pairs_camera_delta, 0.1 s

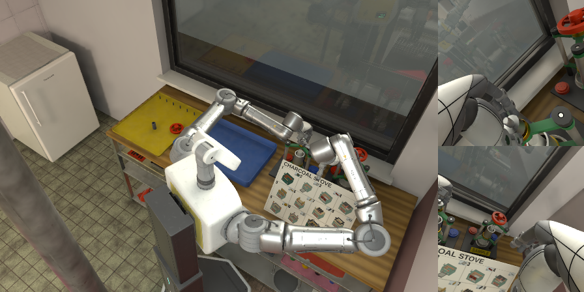R 445 97 1468, 1 68 74, 82 -43 39, 104, tips 9 -10 133, 25 112 135, 6 113 135, -11 113 131. L 434 -26 1855, 0 67 75, -74 50 -45, 23, tips 16 -33 134, 26 -72 135, 7 -72 135, -11 -44 64. Base. Camera 2407, -1 -67 -74

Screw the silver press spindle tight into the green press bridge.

R: position x=-1 y=-1 z=+0 thumb thumb_x=+0 thumb_y=+0 thumb_z=+0 middle middle_x=+0 middle_y=+0 middle_z=+0 ring ring_x=+0 ring_y=+0 ring_z=+0 | L: position x=+1 y=+0 z=+1 rotation rx=-0.4 ry=+19.1 rz=+20.9 grip=-15 thumb thumb_x=+1 thumb_y=-15 thumb_z=-4 index index_x=-1 index_y=+8 index_z=-2 middle middle_x=+0 middle_y=+6 middle_z=-2 ring ring_x=+0 ring_y=-1 ring_z=-3 | base forward=+0 left=+0 turn_left=+0.0
